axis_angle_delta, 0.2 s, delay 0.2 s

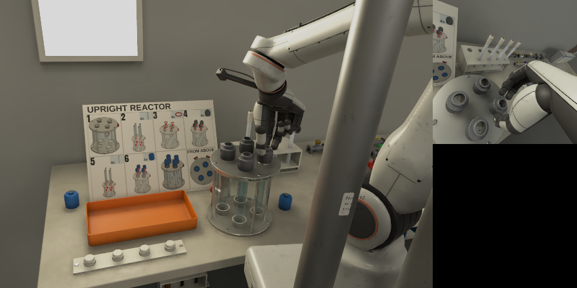R 433 83 240, -1 0 -100, 80 -61 -1, 45, tips 20 34 176, 34 100 178, 9 100 178, -14 57 94, -30 56 85. Base. Camera -405 374 642, 89 -16 -42, -15 -99 7

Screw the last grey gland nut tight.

position: -0.1 0.0 -1.1; rotation: 0.05 -0.06 1.00 12.8; gripper: 3.8; thumb: 0.1 0.3 0.0; index: 0.0 -0.4 0.0; middle: 0.0 -0.4 0.0; ring: 0.0 0.0 0.0; little: 0.0 0.0 0.0
